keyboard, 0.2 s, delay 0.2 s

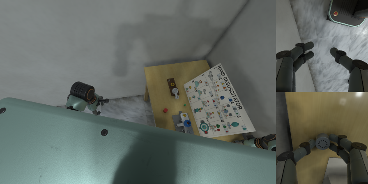R 656 863 26, -3 100 5, -95 -1 -31, 28, tips 0 -23 146, 12 22 147, -12 22 147. L -228 687 210, 0 100 0, -3 0 -100, 34, tips 0 26 145, 12 -25 147, -12 -25 146. Base. Camera 1605, 0 91 42, 100 0 0

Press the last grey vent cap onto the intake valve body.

R> d2 r5 s1 x20 thumb 0 17 -8 index 0 -13 -5 middle 0 -13 -5 L> x1
